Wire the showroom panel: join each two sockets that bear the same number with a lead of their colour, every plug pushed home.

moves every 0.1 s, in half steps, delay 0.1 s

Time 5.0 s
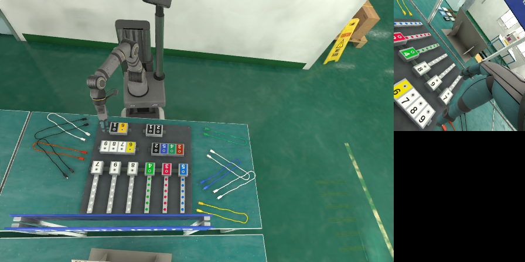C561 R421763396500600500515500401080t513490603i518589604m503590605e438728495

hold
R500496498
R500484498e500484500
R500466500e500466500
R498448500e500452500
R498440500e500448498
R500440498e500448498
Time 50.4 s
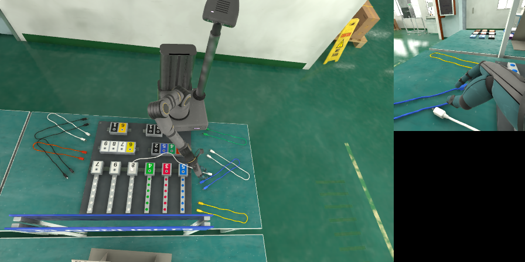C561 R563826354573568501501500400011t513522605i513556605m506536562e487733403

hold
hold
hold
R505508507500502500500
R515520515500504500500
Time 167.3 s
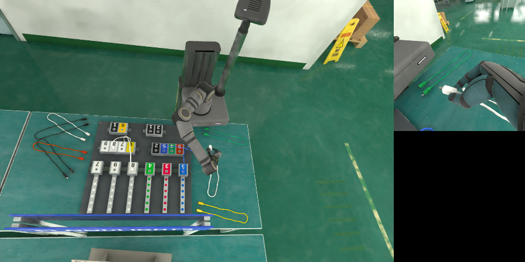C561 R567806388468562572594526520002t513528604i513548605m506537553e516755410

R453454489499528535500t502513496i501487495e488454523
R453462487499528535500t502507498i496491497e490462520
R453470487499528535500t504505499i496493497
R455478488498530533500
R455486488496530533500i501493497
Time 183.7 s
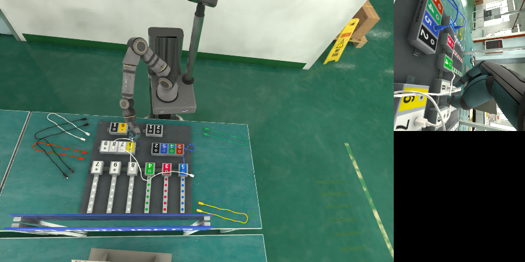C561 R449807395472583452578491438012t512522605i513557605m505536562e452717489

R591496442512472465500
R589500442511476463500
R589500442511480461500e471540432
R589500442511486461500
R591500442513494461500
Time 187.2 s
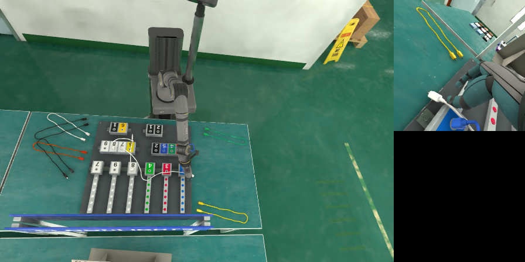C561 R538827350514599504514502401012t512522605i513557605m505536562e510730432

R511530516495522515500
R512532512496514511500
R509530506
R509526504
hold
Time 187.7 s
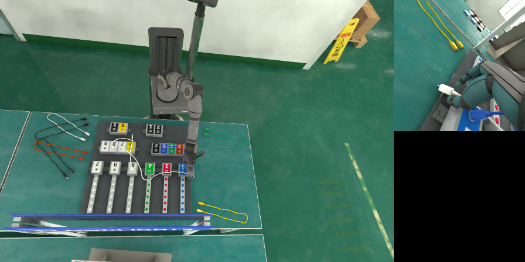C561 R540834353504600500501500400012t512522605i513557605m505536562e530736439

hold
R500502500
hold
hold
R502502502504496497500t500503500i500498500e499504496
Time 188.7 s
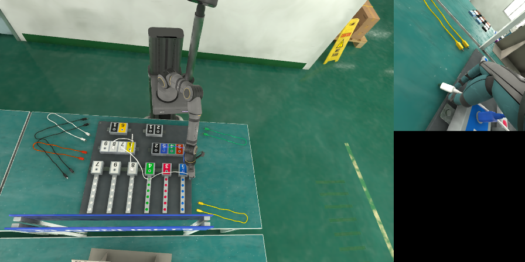C561 R542836354506600503505503400004t512527605i513553606m505536562e529738437

Rt501507498i501494498m500500499
R498500500t501510496i501491496m500500497
hold
Rt500505498i500496499m500500497
Rt500501500i500499501m500500497
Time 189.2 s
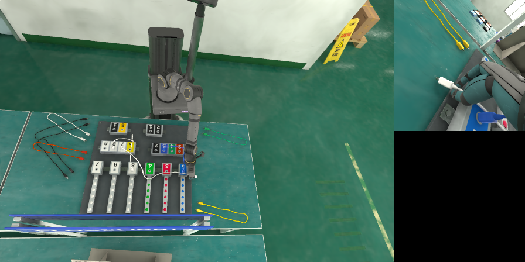C561 R542836354506600504505503400000t513536602i514545603m505536559e530738437

Rt499487503i498510503m500501503
Rt500487502i499511502m500501503
Rm500501503
Rm500500502
hold
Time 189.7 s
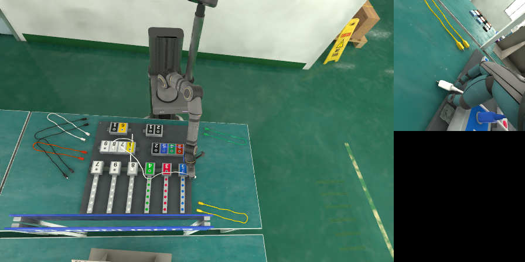C561 R542836354506600504505503400009t513524604i513555605m505537561e530738437

hold
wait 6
R500498502498502498500
R504498501497506496500
R507496503497510494500
R511496502495510495500
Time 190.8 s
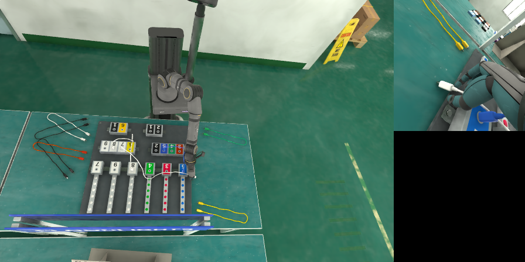C561 R542836354507600502503502400011t513523604i513556605m505537562e529737437

R511496502495508495500
R511496502e512502508
R506496501500502498500e514504508
hold
hold
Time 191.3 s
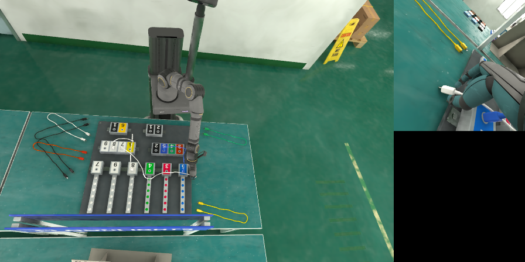C561 R545836354510599500499500400011t513523604i513556605m505537562e532737439

hold
hold
R502504500
R504508501
hold
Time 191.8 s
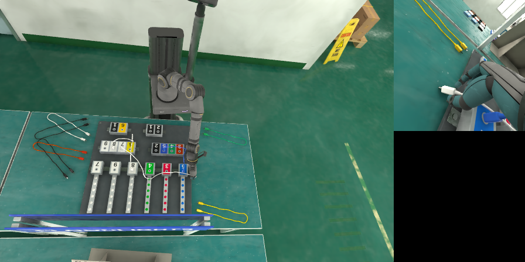C561 R545836354510599500498500400011t513523604i513556605m505537562e532738439

hold
hold
R500500500501498504500t500502500i500497500
R500500500503498507500t500504500i500495500
Ri500495500
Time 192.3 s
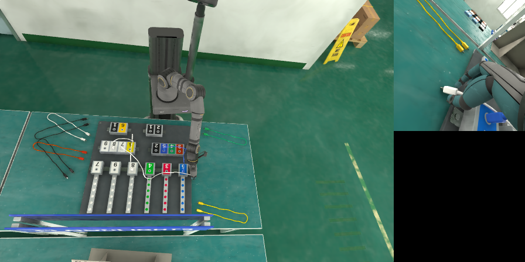C561 R545837354509600500499500400009t513524604i513555605m505537562e533739439

R500498500501498504500t499503500i500495500
Rt499501500i500497499
Rt500505499i501493498m500500498
Rm500500497
Rt501507498i501494498
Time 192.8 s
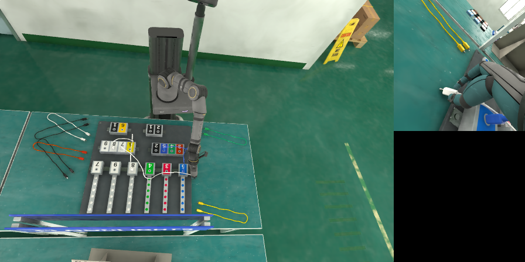C561 R546837354506600501500501400004t513527604i513549605m505537561e536741441

Rm500500497
Rt500504499i500497499m500500498
Rt500501500i500500501m500500501
Rt500498500i500501500
Rt500497500i500502500
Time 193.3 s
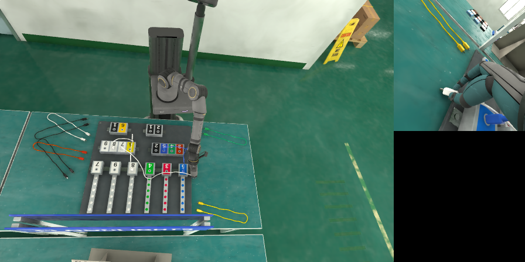C561 R546836354506600501500501400001t513529604i513548605m505537558e536741441

Rt500496500i500503499
Rt500496500i500504500
hold
Ri500504501
Rt500499501i499503501m500500501
Ri499503501
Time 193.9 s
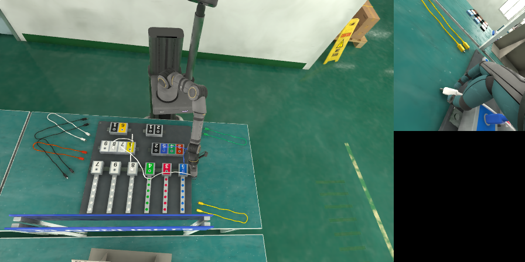C561 R545837354506600501500501400009t513523604i514553605m505537560e536741441

Ri499502500m500500501
Rm500500501
Ri500501500
Rm500500501
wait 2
Re509506504
Re521516512
R498500500e532526518
Re537532523
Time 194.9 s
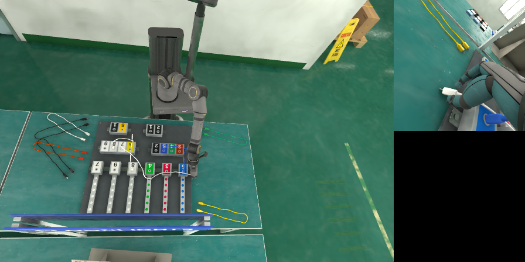C561 R545836354506600501500501400011t513523605i513556605m505537562e537741442

Re537536523
R502498500492492500500e519514515
R500498502482482501500
R497500507476476503500
R493500507472474503500
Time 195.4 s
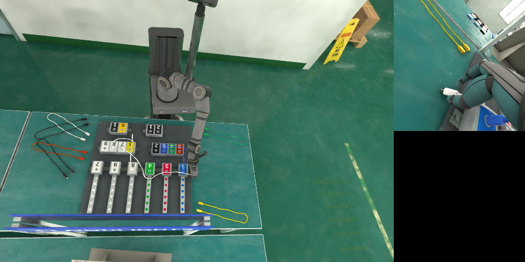C561 R546837354507600497505497400011t513523605i513556605m505537562e543746446

R497500505470474504500
R498496502468472504500
R498496502470472504500
R499496504470472504500
R499498504470472502500
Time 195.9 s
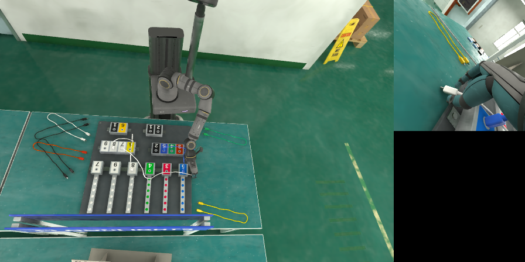C561 R545837355506597478525477406011t513523605i513556605m505537562e551756453

R497498505472474501500
R496498503480482502500
hold
hold
hold
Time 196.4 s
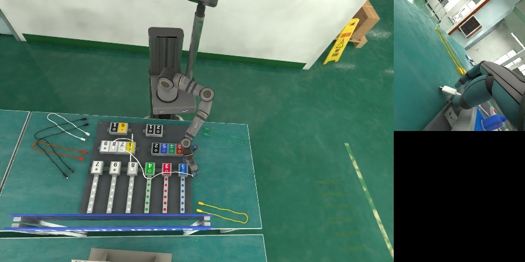C561 R545836356509592462540462417011t513523605i513556605m505537562e554767458

R497502496
R497504496
R497508494
R497508494
hold
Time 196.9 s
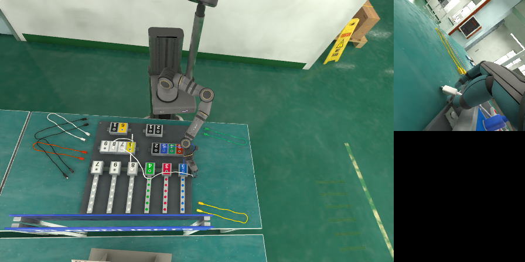C561 R545837355509592462540462417011t513523605i513556605m505537562e554768457

hold
Rt499499500
hold
Rt498498500
Rt499502500i500497500
Rt499505500i500495500
Ri500495500
Rt499505500i500494500
Rt500505500i501494500
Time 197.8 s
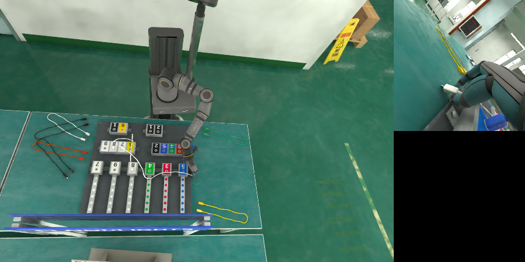C561 R545838355509592462540462417005t513527605i513552606m505537562e554768457

Rt500504498i501495498
Rt501510496i502489495m500499498
Rt502517493i503483492m500500497
hold
Rm500500497
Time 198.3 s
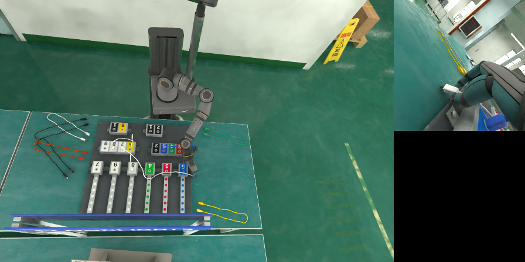C561 R545838355509592462540462417002t513528604i513549605m505537561e554768457

hold
Rm500500497
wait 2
R498484500m500500498
R498464500
R498440500e504464511
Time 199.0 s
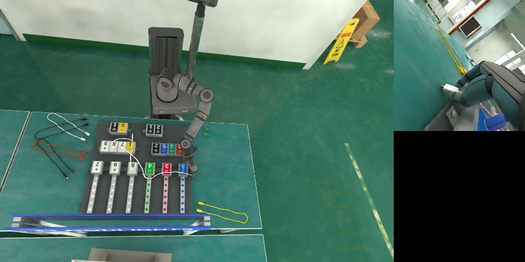C561 R545837355509592462540462417001t513529604i514549605m505537556e554768457

R500420498m500500498
R502400498505498503500
R500388498511498506500e483402505
R489390496523496514500e469392498
R478400494530494519500e459404486
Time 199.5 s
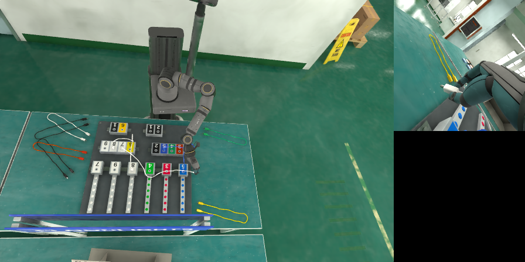C561 R545819355508593465542465416001t513529604i514549605m505537553e553754459

R459412489535490524500e456424474
R445422490536488528500
R433432490534486530500
R431440491532484530500
R429450491528482531500
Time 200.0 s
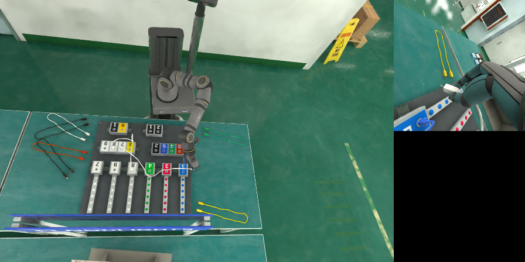C561 R537800354493599488551493415001t513529604i514549605m505537553e545739454

R429458491526480532500
R429466493522474530500
R431472493518470529500
R431480493511466526500
R432488495507464525500
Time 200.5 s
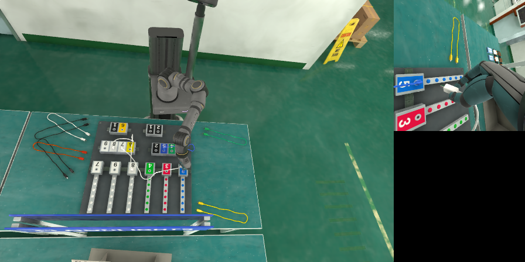C561 R521791352471596503563522426001t513529604i514549605m505537553e537739443

R432494497500462522500
R432496497493460518500
R430498497488460512500
R428500497483460509500
R428500497479460506500e479480498
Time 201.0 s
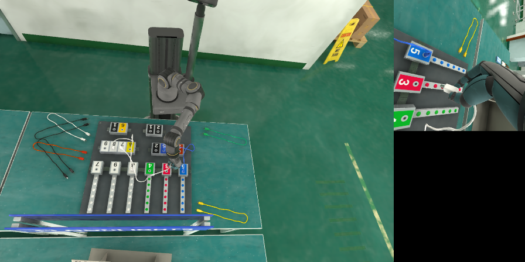C561 R507789351457590494576533444001t513529604i514549605m505537553e532737439

R429500499476460503500
R427500500475462499500
R426500498475464495500
R424502498472466493500
R424500498470466491500
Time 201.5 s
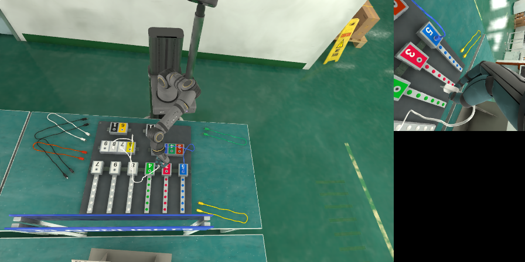C561 R490789350462585464590526466001t513529604i514549605m505537553e525732438

R426500498469468490500t503517494i502485494m500501499
R426500498469468488500
R426502498469470486500
R426500498468470484500
R436500498471474485500
